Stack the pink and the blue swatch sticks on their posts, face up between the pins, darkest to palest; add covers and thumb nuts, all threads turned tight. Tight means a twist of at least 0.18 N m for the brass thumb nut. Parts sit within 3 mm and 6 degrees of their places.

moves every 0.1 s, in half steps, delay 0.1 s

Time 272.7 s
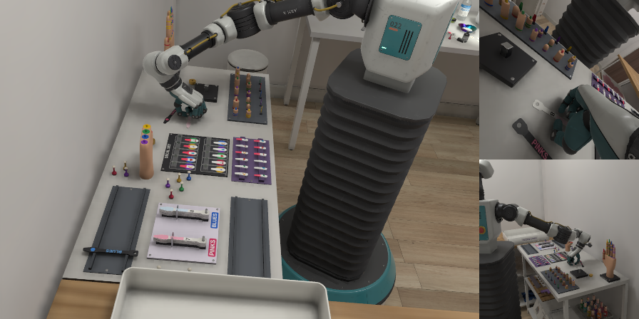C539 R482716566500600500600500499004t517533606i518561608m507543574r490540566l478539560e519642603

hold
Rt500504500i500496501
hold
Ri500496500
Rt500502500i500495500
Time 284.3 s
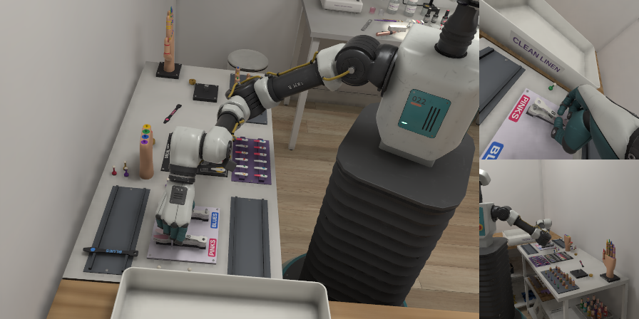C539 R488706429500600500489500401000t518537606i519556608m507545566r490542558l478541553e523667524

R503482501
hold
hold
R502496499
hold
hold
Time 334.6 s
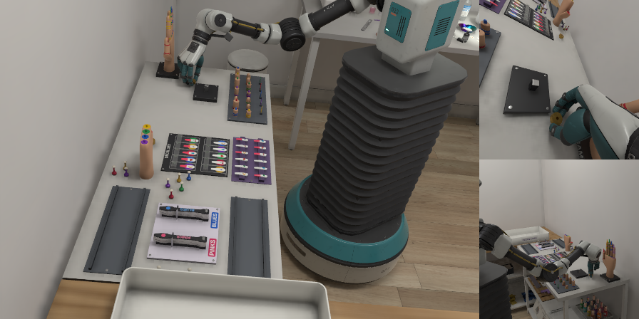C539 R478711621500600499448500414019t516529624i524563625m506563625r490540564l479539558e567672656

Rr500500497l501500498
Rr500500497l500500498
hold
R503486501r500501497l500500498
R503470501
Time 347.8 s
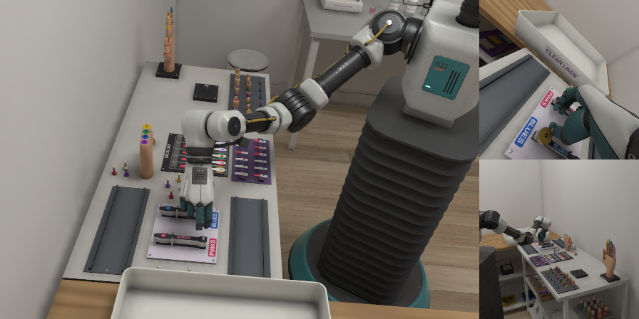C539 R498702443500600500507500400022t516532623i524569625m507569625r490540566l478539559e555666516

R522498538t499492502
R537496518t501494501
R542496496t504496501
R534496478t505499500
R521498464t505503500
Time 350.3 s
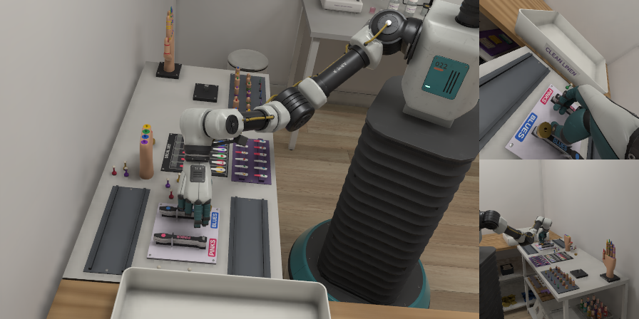C539 R497702445500600500507500400021t513533623i524569625m507569625r490540566l478539559e554666518

R527496531t501493501
R517496514t503496501
Rt503499501
Rt502501500
Rt502502500
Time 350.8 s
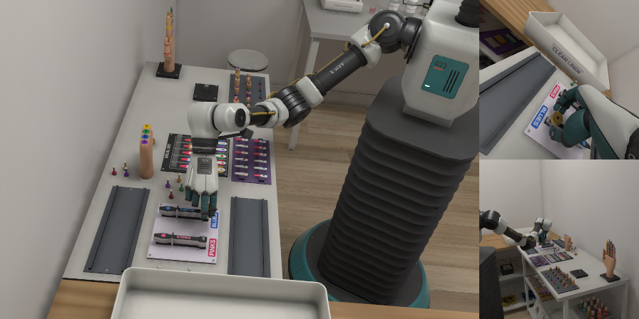C539 R501702451499600500507500400031t513523625i524569625m507569625r490540566l478539559e554671527

R505494498
R518492487
R530492475
R528496465499500498500
R512496459t500504499
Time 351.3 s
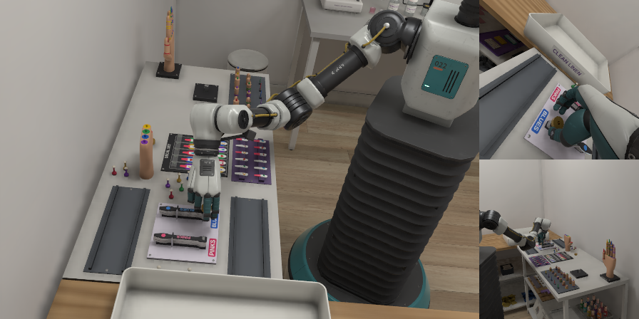C539 R503702449500600501507501400033t515521625i524569625m507569625r490540566l478539559e556672525

R489496461t499506499
R472494471t497508499
R460496494499500503500t493506499
R461496516t491502499
R474498536t494498500
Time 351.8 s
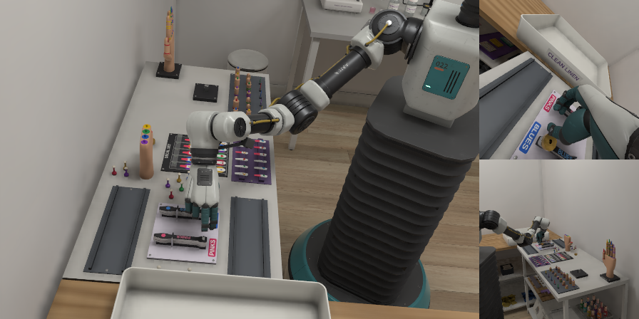C539 R502702441501600500507500400026t520528624i524569625m507569625r490540566l478539559e556667516

R495496542t496496500
R517496536t500496501
R531496525t501496501
R540496506t503497501
R540496486t505499500
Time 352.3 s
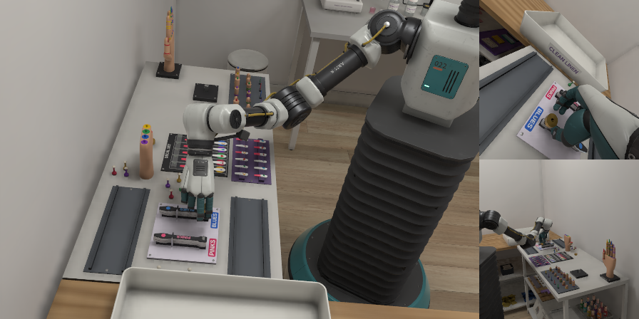C539 R500702450500600500507500400029t510524624i524569625m507569625r490540566l478539559e554670525

R528496470t505502500
R512496459t504506499
R489496461t502508499
R472496471t499509499
R460494494t495507499
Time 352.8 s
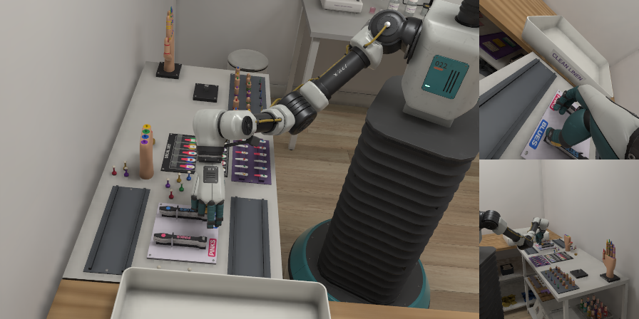C539 R505702443501600500507500400033t520521625i524569625m507569625r490540566l478539559e557671519

R460496514t492503500
R472498535t492499500
R491498544t494495501
R514498540t497493501
R531496525t500492501
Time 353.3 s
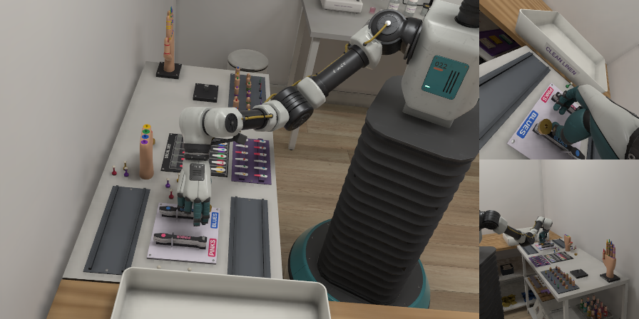C539 R497702446500600500507500400022t512531623i524569625m507569625r490540566l478539559e554667520

R540496506t502494501
R537496485t505497501
R528496470t505501500
R513496461t506505500
R492496458t503510499
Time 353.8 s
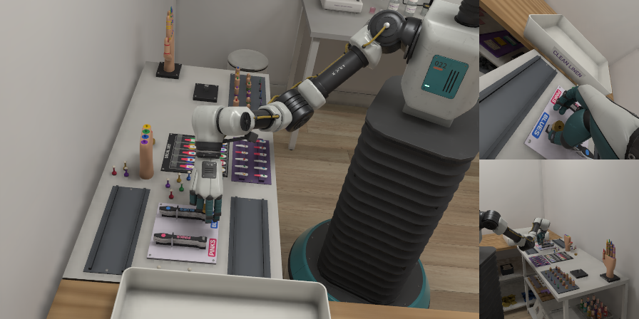C539 R504702447500600500507500400038t513516625i524569625m507569625r490540566l478539559e557672524

R473494464t500512499
R457494487t495511499
R453494513t493507499
R471496537t494502499
R497494546t497498500
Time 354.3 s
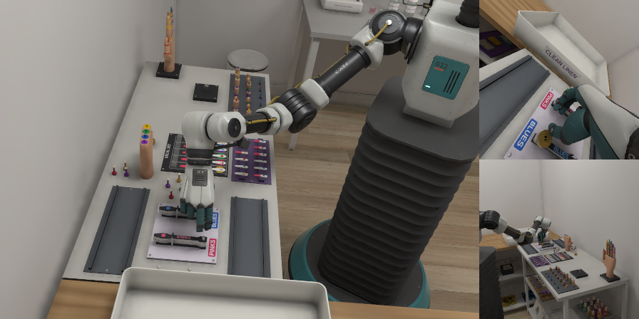C539 R498702442501600500507500400025t517529624i524569625m507569625r490540566l478539559e555665515

R524496538t499496501
R537496523t501495501
R541498503
R538496487t506499500
R531496471t507502500
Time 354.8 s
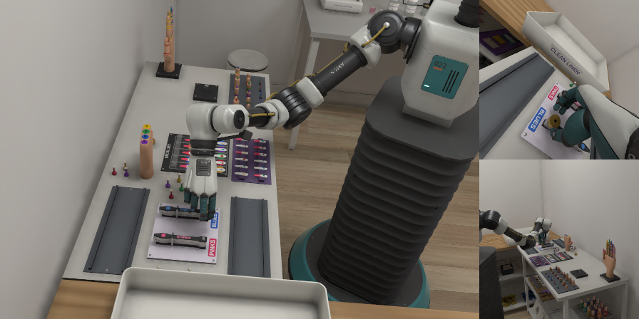C539 R501702450500600500507500400032t511521625i524569625m507569625r490540566l478539559e555671525

R515496460t505506499
R492496458t503509499
R473496464t499510499
R457494489t495509499
R456496514
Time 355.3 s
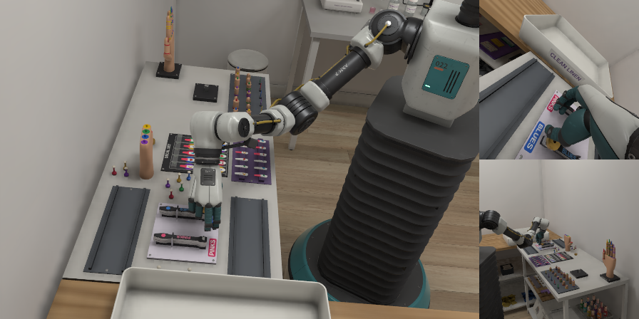C539 R504702442501600500507500400031t523523624i524569625m507569625r490540566l478539559e557669516

R473496537t495501500
R498496545t497497500
R522494543t498496501
R534494535t500495501
R526496519t502497501
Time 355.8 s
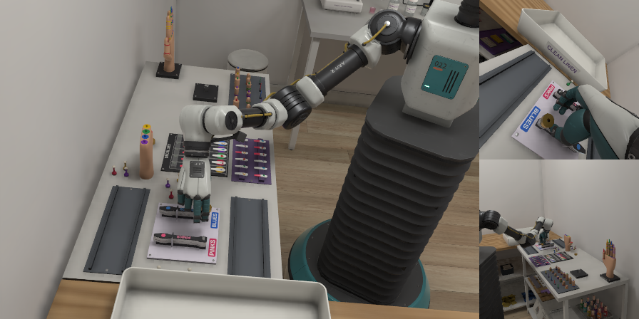C539 R498702449500600500507500400026t513527624i524569625m507569625r490540566l478539559e554668523

hold
R503496501
hold
Rt500503500m500499500
R503496501500502500500t500507500i499496501m500495500
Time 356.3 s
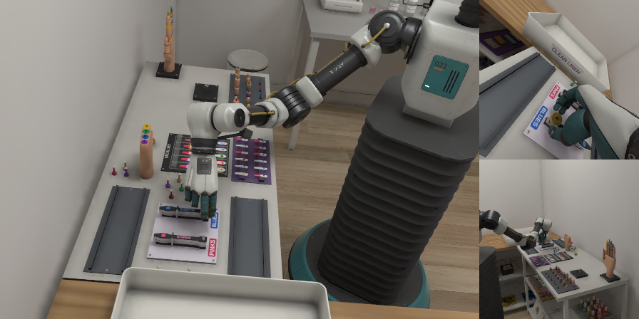C539 R501702451500600500507500400029t515524625i524569625m507569625r490540566l478539559e554671527

R503496501500504500500
R503496501500504500500t500501499i500495500m500495500
R503496501500506500500i500493499m500495500
R503496501500528500500i500494500m500499500
R503496501501560502500t501505499i500498499m500498499
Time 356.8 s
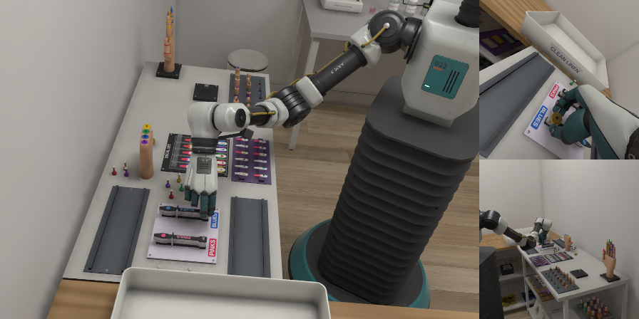C539 R501702451500600500504500400021t515527624i524564626m507564626r490540566l478539559e555671528

R503496503501584502500t502513497i499497498m499496497r500501498l501500498
R503496501500594500500t502515496i499495497m499494497r500500497
R502496499500594500500t503513497m499493497r500500497l501500497
R504496498500594500500t504513497i498493498m500494498r500500497
R504496498501594502500t506515496i498492498m500494498r500500497l501500498
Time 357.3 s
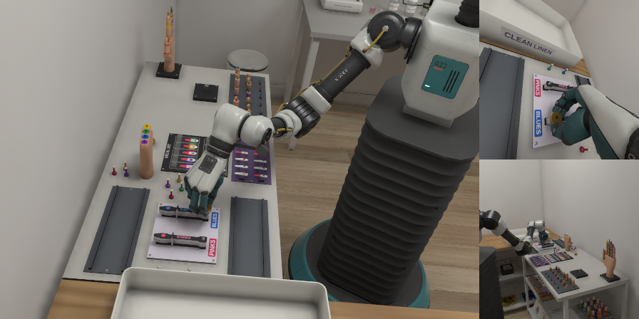C539 R501702452501600500440500420018t512530624i524563625m506562624r490540563l479540557e565681527

R502496499501594502500t506517495m500492497r500500497l500500498
R504496498500580500500t507518495i498491498r500500497l500500498
R503496497500556500500t509518495l500500498
R503496501500496500500t512517495i498491497r500501497l500501498
hold
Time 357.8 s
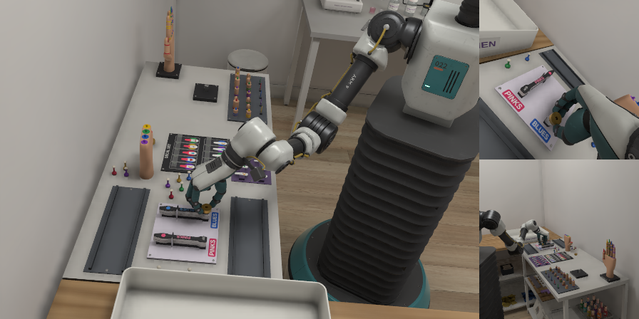C539 R501702452500600500402500478016t508531623i524563625m506561624r490540559l479540554e575682514

Rt513517495m500496498l500501498
Ri498489496m500498499r500501499
R504496494500498500500
Rt509515496i498490497m500498500l500501499
R507496490500496500500t504506499i500496499m500499500l500501500
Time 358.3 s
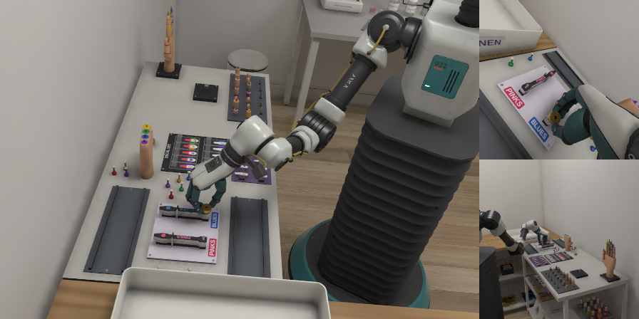C539 R500702452500600500405500468015t511531624i523563625m506559623r490541557l478541551e574683516

R507496486500492500500t500499500i500501500m500501500r500499500l500500501
R507496486499488498500t500497500i500503500m500503500l500499501
R508496488499488498500t502496500i500505500m500505500
Rt504497500i500505500m500506500r500500503l500500502
R504496498500496500500t505497500m500506500r500499504l500500502
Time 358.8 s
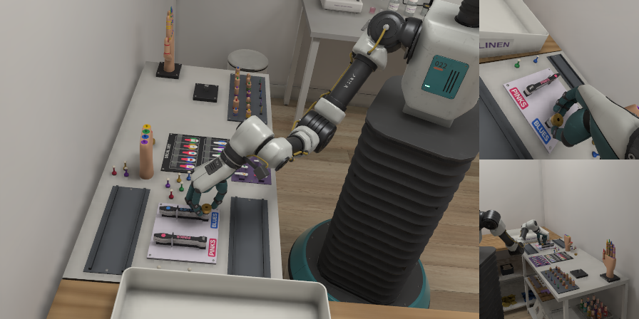C539 R501702450500600500407500462025t511526624i524567625m506565624r490541557l478541552e574682516

Rt503498500i500501500m500505500l501499505
Rt502500500m500502501r500500505l501499503
Rl500500503
R503498501r500501503l500500502
Rr500500502
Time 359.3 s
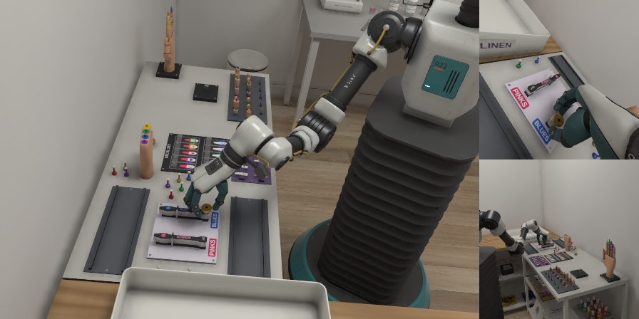C539 R501702450500600500408500461030t515524624i524569625m506570625r490540564l478540557e574682516

R503498503r500500502
R503498503l500500501
hold
hold
R500496504500502500500t500502500i500497500m500496500l501499501
R499494507500504500500t500504500i500495500m500495500
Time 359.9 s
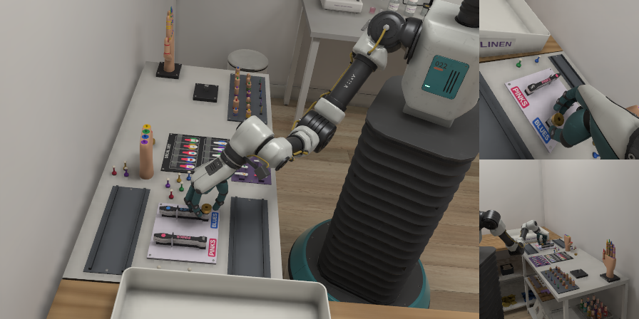C539 R501703451500600500408500461030t515525624i524569625m506570625r490540566l478540559e574683516

R499494507500506500500i500495500m500495500
R502496504500506500500t500503501i500495500m500495500
R503496501500506500500t500498500i500495500m500495500
Ri500499500m500495500
R502496499500504500500t501507499i500497499m500497499
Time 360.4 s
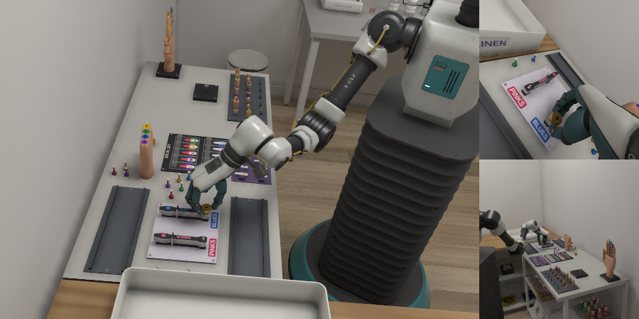C539 R501702451500600500406500465021t515527625i524563626m506563626r490540566l479539560e574683516

R503496501500510500500t502520495i499492497m500492496r500500497l500500498
R504496500500528500500t503528490i498487495m499488493
R504496498500548500500t502522493i498490497m499490495r500500497l501500497
R501496497500560500500t504522493i498489497m500489495r500500497
R501496497501562502500t506525491i497488496m500488494l501501497
